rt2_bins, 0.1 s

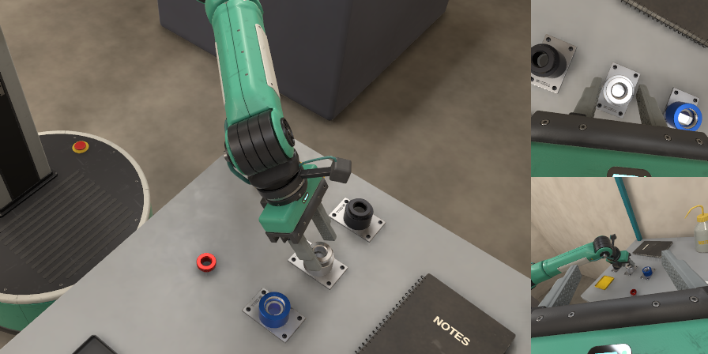R 569 -324 318, 74 67 -7, 64 -73 -22, 110. L 849 0 45, 49 12 -86, 22 -97 -1, 48. Camera 1087 -478 845, -37 51 -77, 78 62 4

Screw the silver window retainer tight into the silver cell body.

0 128 128 128 128 128 128 0 129 128 128 128 129 145 143
